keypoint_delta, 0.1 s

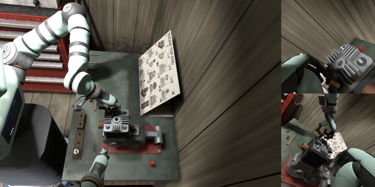R -40 716 144, 7 98 20, 34 -21 91, 14, tips 14 20 91, 14 58 92, 6 36 62. L -32 748 368, 5 100 0, -100 5 1, 11, tips 14 -23 90, 14 -57 91, 5 -36 62. Base. Camera 1797, 11 85 52, 99 -13 0

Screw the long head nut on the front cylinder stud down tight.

R500500502502498504499500496t500500500i500500500m500500500 L500500502496501500505501500t500500500i500499501m500500500 B500500500
